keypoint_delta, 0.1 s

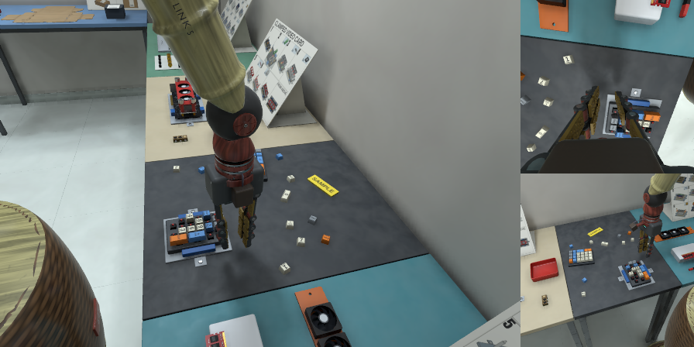R -28 488 407, 0 100 0, -91 0 -42, 31. Camera 552, 3 62 78, 100 -5 0

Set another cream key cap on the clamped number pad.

R558512482499499504504500496
